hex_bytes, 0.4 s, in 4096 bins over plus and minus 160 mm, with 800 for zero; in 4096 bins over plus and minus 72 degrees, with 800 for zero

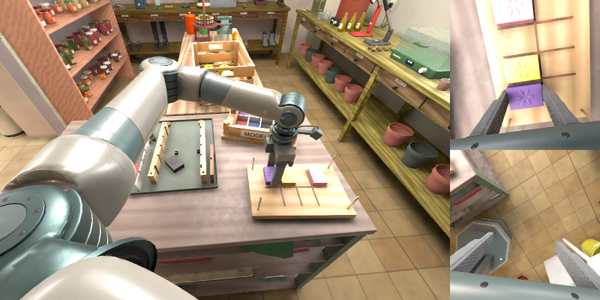R 525 392 16, 0 100 0, 83 0 -56, 128. L 160 537 420, 0 100 0, 1 0 -100, 65. Base. Head 34 45. Camera 1423, 0 71 71, 100 0 0

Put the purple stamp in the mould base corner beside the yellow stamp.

8008008008008008000008028058347FC7FD80E5F3800800800800800
